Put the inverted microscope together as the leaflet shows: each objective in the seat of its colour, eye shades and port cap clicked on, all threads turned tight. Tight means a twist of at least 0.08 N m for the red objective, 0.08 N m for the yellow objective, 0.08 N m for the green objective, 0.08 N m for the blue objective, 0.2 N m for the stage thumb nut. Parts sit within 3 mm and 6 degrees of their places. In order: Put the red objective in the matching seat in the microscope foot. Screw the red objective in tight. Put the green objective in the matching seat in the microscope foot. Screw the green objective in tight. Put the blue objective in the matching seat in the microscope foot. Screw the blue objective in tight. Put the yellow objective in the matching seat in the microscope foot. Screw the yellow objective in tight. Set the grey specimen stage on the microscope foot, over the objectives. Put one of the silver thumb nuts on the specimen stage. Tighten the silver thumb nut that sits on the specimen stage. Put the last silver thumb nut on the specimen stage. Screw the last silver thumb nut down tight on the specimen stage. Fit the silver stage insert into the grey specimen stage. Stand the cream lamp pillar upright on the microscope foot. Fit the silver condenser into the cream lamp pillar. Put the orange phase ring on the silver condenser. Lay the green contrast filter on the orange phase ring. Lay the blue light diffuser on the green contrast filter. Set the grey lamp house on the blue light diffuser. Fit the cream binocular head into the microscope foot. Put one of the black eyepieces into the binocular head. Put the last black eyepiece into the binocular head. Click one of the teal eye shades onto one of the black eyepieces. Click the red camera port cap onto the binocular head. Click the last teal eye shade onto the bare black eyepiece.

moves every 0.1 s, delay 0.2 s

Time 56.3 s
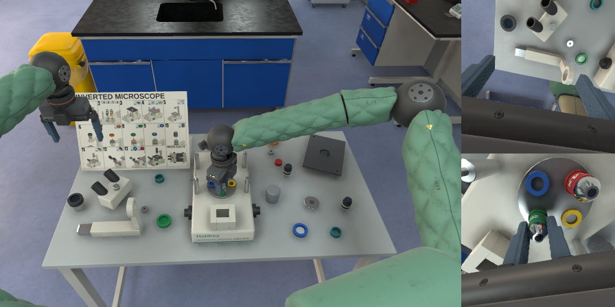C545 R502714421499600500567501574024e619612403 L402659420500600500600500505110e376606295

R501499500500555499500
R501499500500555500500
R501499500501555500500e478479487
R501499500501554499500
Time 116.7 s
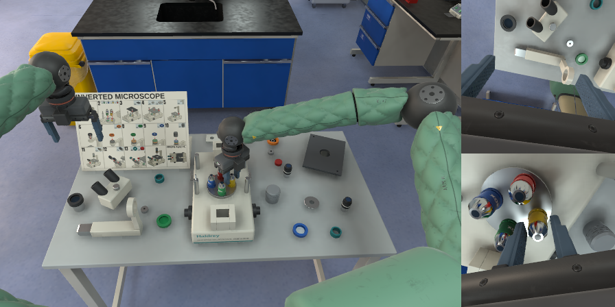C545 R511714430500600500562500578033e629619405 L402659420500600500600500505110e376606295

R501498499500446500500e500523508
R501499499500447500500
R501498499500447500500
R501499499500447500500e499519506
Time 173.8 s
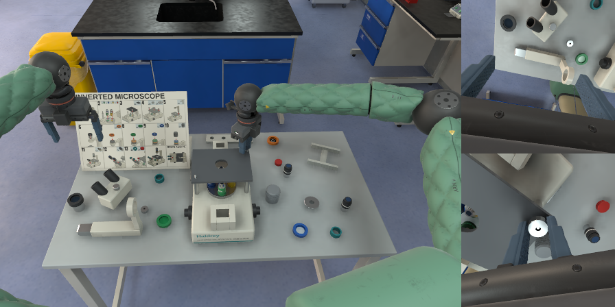C545 R522701454500600500575500566025e638620405 L402659420500600500600500505110e376606295

R501499499500554499500
R501499499500554500500e485486496
R501499499501555500500
R501499499501554499500
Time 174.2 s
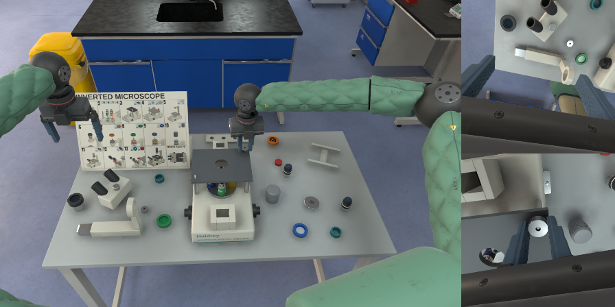C545 R522701454500600500600500495025e635613402 L402659420500600500600500505110e376606295

R501499499500554500500
R501499499500554500500e482485494
R501499499500554500500
R501499499500555500500
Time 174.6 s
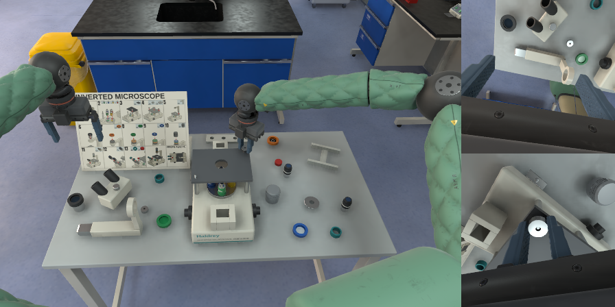C545 R522701454500600500568500426025e630605399 L402659420500600500600500505110e376606295

R501499499500552500500
R501498499500543500500
R501498499500531499510
R501498499500517499509
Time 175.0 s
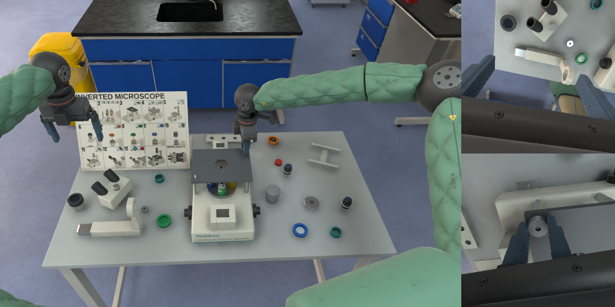C545 R522701454500600500501500400025e625596394 L402659420500600500600500505110e376606295

hold
hold
R502498499500498500500
R502498499500488501500
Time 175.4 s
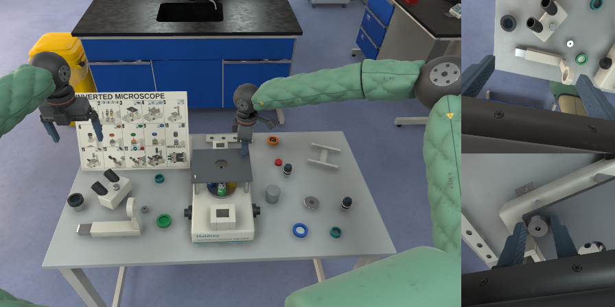C545 R522701454501600500486500401034e623594393 L402659420500600500600500505110e376606295

R502499499500474501500
R501499499500460500500
R501499499500452500500e504524514
R501498499500448500500
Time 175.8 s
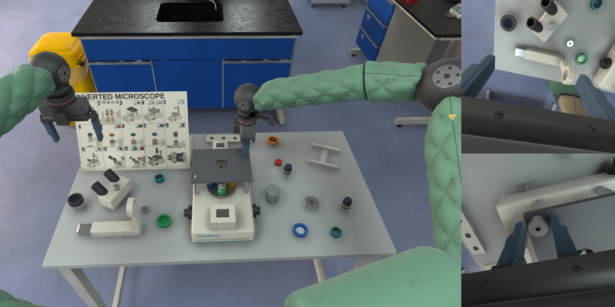C545 R522701454500600500520500402034e626599396 L402659420500600500600500505110e376606295

R501499498500446500500
R501499499500446500500
R501499499500446500500
R501499499500447501500
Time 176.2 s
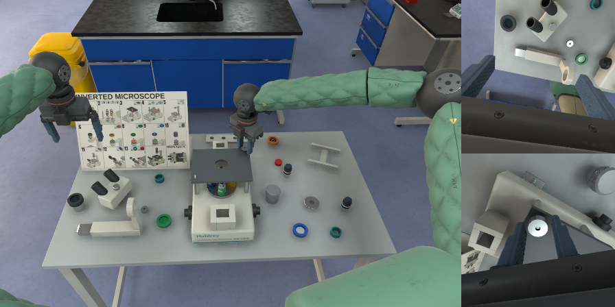C545 R522701454500600500583499444034e632607400 L402659420500600500600500505110e376606295

R502499499500446500500e502525511
R502499499500446500500
R500498498500446500500e499522509
R501499499500446500500
